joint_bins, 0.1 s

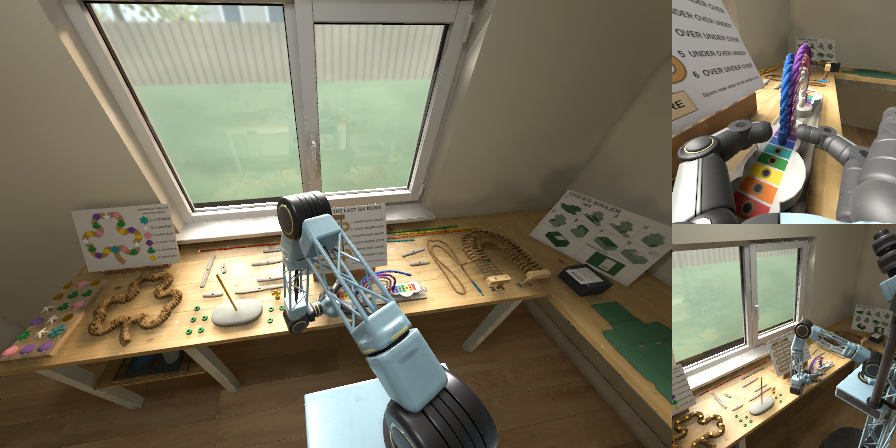R joints -22 67 12 119 -81 95 -83, 546 -3 63, 30 -95 -8, -95 -30 0, 27, tips 0 -26 158, 30 125 157, 0 24 160, -30 125 157. Torso joints 505. Base. Camera 24 188 906, 75 -14 -65, -19 -98 0

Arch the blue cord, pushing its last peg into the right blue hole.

128 127 128 128 129 128 128 45 128 128 128 128 128 128 128 128 128 128 128 128 128 128 128 128
